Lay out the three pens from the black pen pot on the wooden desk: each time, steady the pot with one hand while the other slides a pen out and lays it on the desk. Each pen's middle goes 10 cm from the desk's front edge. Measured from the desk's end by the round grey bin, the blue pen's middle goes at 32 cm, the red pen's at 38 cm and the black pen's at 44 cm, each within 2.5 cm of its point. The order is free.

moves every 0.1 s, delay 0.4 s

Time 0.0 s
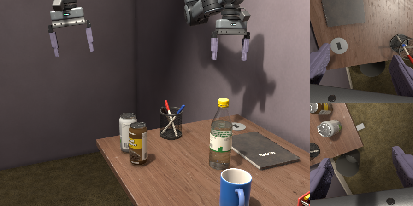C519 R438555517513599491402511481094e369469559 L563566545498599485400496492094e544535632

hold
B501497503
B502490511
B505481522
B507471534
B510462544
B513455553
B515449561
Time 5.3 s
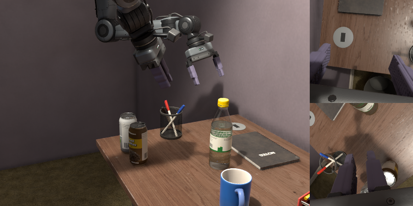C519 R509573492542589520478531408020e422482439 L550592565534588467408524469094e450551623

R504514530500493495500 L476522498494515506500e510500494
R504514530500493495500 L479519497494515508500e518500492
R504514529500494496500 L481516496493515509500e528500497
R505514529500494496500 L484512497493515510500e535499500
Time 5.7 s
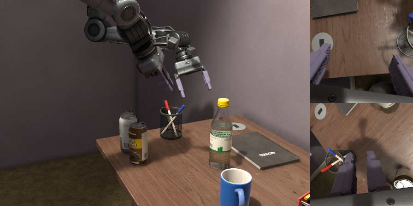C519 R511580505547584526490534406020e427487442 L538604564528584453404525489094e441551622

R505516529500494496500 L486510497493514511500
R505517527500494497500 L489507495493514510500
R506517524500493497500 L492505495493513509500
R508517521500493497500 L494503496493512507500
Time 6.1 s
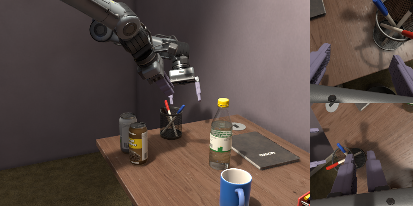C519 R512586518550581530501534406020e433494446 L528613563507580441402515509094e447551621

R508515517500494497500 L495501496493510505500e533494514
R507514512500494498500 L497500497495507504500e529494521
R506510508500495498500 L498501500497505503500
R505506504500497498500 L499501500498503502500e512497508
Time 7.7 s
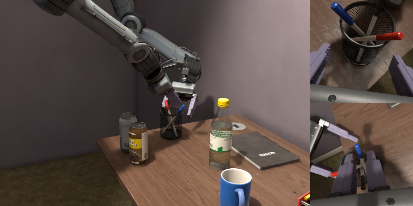C519 R519600536550576540524533409020e444506457 L518622552469564429408500540094e477546624

L499502497
hold
hold
L500500500500500500482
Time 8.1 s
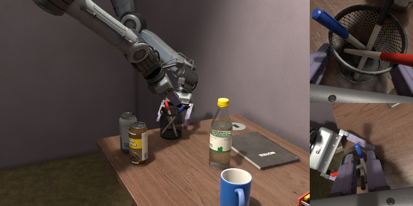C519 R519600536550576540524533409020e444506457 L514628545469564429408500540094e477545621

hold
hold
hold
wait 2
L500500500500500500495
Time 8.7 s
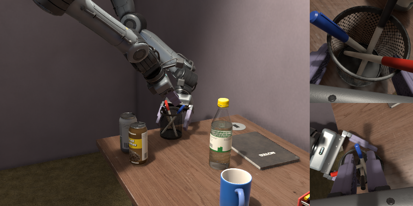C519 R519600536550576540524533409020e444506457 L514628545470564430408500540094e477545620

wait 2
R505506506499499499500
R511512512499499498500
R513515515499499497500
R513515512499499496500
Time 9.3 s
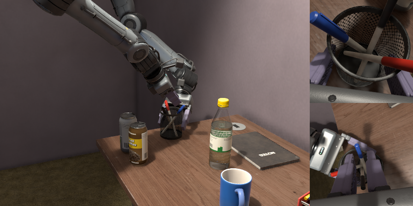C519 R519600536550576540524533409020e444506457 L514628545470564429408500540079e477545620

R510512508
R506507505500500498500
R503503502500500498500
hold
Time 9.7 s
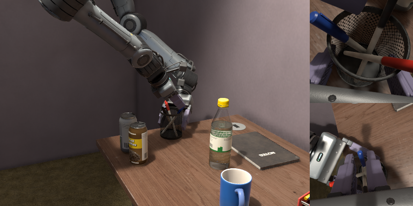C519 R523605541552575540526530408020e447510462 L514628545470564430408500540079e477545620

hold
R500500500500500500487
hold
hold
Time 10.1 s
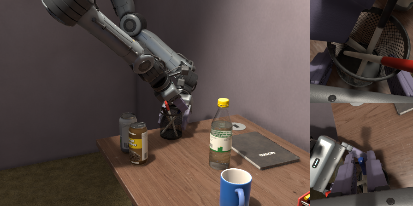C519 R525608543554574540528530409020e449513465 L514628545470564430408500540079e477545620

hold
hold
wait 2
R500499500500500500497
hold
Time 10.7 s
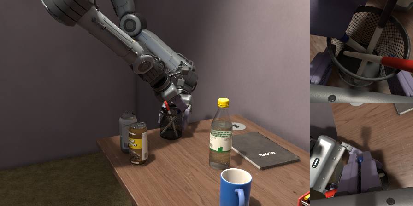C519 R525608543554574540528529409008e449513466 L514628545470564430408500540079e477545620

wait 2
R505493499
R510484498
R515474497
R517466496e509479493
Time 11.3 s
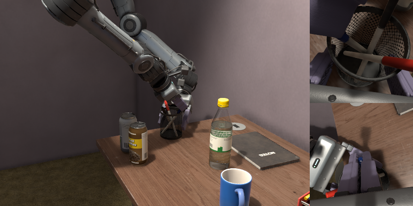C519 R525608543554574540528529409008e449513465 L514628545470564430408500540079e477545620

R515462497
R511461498
R506466499
R504474499
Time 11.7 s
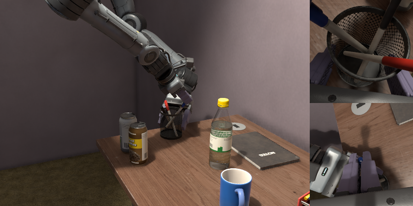C519 R531597542554574540528530409008e451507463 L514628545470564429408500540079e477545620

R502486500
hold
R500500500
hold
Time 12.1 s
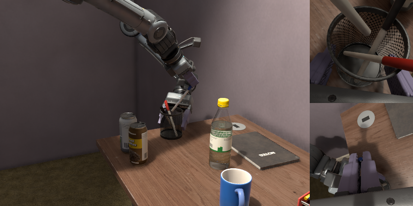C519 R534584541555574540528529408008e453500460 L514628545470564429408500540079e478545620

hold
R500500499501501501500
R499501498503503502500
R499502495505506503500
R499502492508508505500
R499502489510510506500
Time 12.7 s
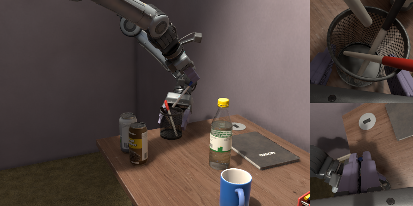C519 R535582541554574540528529409008e453498459 L514628545470564429408500540079e478545620

R497504487511512507500
R497505486511513507500
R497505484511513508500
R497506483511513508500
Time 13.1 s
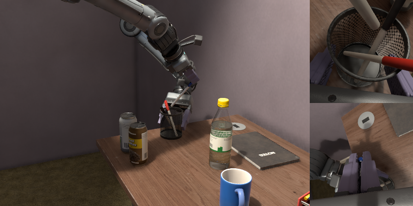C519 R534582539554573541518538409008e451500458 L514628545470564429408500540079e478545620

R496507483511512508500
R495507483511512508500
R495507482510513509500
R495508482510513509500
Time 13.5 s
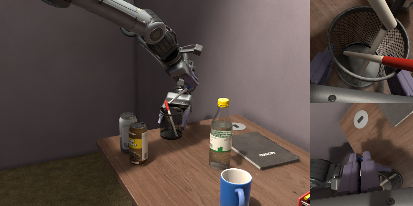C519 R533584533554572543496553415008e445502456 L514628545470564429408500540079e478545620

R495509481510513509500
R493510481509513509500
R492510480509513509500e490500495
R491511480509513509500
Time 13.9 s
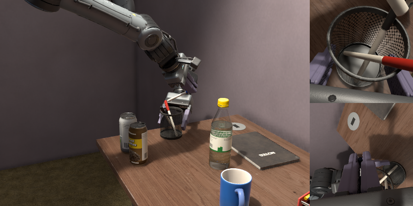C519 R531588524553572545470565430008e438504453 L514628545470564429408500540079e478545620

R491511479509513509500
R489512479509513509500
R488513478508513509500
R487513478507513509500
